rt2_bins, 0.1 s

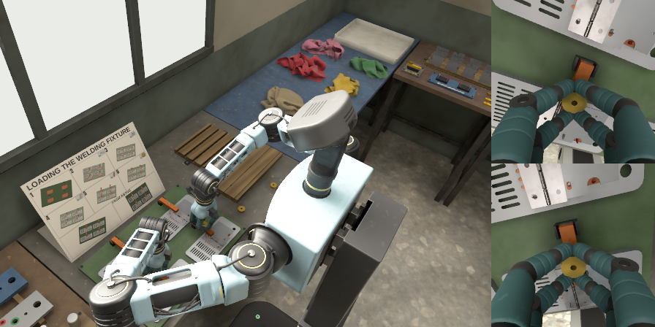R 387 -4 37, 0 0 -100, -20 -98 0, 0, tips 19 -7 132, 19 7 131, -19 8 131, -19 -7 131. L 386 222 38, 0 0 -100, 35 -94 0, 0, tips 19 8 131, 19 -6 132, -19 -6 132, -19 7 132. Base. Camera -96 626 1139, 35 -62 -70, -81 -57 10

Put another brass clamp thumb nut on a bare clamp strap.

0 128 128 128 128 128 83 255 128 128 128 128 128 128 128 128 128 128 128 128 129 128 127 128 128 83 255 128 128 128 128 128 128 128 128 128 128 128 128 128 128 128
